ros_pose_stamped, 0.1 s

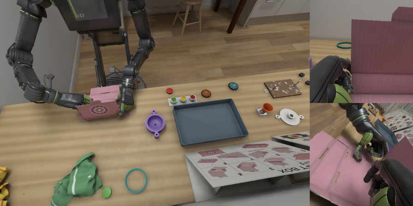R 475 -89 41, 2 20 -98, 6 98 20, 33, tips 14 14 111, 15 82 113, 6 44 74, -10 40 66, -22 39 60. L 512 61 23, 42 -61 -67, -91 -30 -31, 47, tips 14 -3 116, 15 -86 120, 6 -44 74, -10 -40 66, -21 -39 59. Base. Camera 920 207 749, -51 7 -86, 14 99 0
right_pose: {position: {x: 0.4746, y: -0.0893, z: 0.0411}, orientation: {x: 0.031, y: 0.994, z: 0.103, w: 0.005}}
right_gripper: {position: 0.0334}
right_thumb: {thumb_x: 0.0143, thumb_y: 0.0142, thumb_z: 0.1112}
right_index: {index_x: 0.0148, index_y: 0.0816, index_z: 0.1128}
right_middle: {middle_x: 0.0060, middle_y: 0.0436, middle_z: 0.0740}
right_ring: {ring_x: -0.0097, ring_y: 0.0400, ring_z: 0.0656}
right_little: {little_x: -0.0216, little_y: 0.0394, little_z: 0.0596}
left_pose: {position: {x: 0.5123, y: 0.0615, z: 0.0231}, orientation: {x: 0.704, y: -0.584, z: 0.390, w: 0.107}}
left_gripper: {position: 0.0468}
left_thumb: {thumb_x: 0.0142, thumb_y: -0.0032, thumb_z: 0.1161}
left_index: {index_x: 0.0151, index_y: -0.0865, index_z: 0.1204}
left_middle: {middle_x: 0.0060, middle_y: -0.0436, middle_z: 0.0743}
left_ring: {ring_x: -0.0097, ring_y: -0.0402, ring_z: 0.0661}
left_little: {little_x: -0.0214, little_y: -0.0393, little_z: 0.0591}
base: {forward: 0.0000, left: 0.0000, turn_left: 0.000}

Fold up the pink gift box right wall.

right_pose: {position: {x: 0.4691, y: -0.1013, z: 0.0313}, orientation: {x: 0.031, y: 0.994, z: 0.103, w: 0.006}}
right_gripper: {position: 0.0335}
right_thumb: {thumb_x: 0.0145, thumb_y: 0.0135, thumb_z: 0.1121}
right_index: {index_x: 0.0145, index_y: 0.0814, index_z: 0.1126}
right_middle: {middle_x: 0.0060, middle_y: 0.0437, middle_z: 0.0747}
right_ring: {ring_x: -0.0097, ring_y: 0.0400, ring_z: 0.0657}
right_little: {little_x: -0.0214, little_y: 0.0394, little_z: 0.0597}
left_pose: {position: {x: 0.5121, y: 0.0598, z: 0.0170}, orientation: {x: 0.705, y: -0.584, z: 0.389, w: 0.103}}
left_gripper: {position: 0.0525}
left_thumb: {thumb_x: 0.0121, thumb_y: 0.0028, thumb_z: 0.1160}
left_index: {index_x: 0.0152, index_y: -0.0869, index_z: 0.1198}
left_middle: {middle_x: 0.0061, middle_y: -0.0436, middle_z: 0.0743}
left_ring: {ring_x: -0.0098, ring_y: -0.0403, ring_z: 0.0662}
left_little: {little_x: -0.0211, little_y: -0.0392, little_z: 0.0592}
base: {forward: 0.0000, left: -0.0001, turn_left: -0.001}
